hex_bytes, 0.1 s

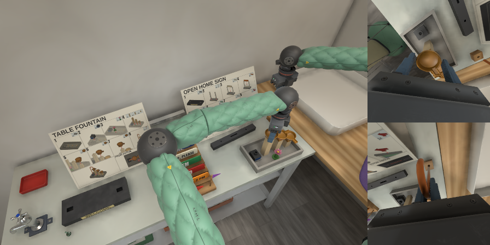R 426 733 799, 2 100 -4, 94 0 34, 9. L 330 753 569, 0 100 0, 39 0 92, 67. Camera 924, -6 75 66, 100 8 0

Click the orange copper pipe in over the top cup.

7DE7E970480A8028D8FFB8267D076B80080080062E
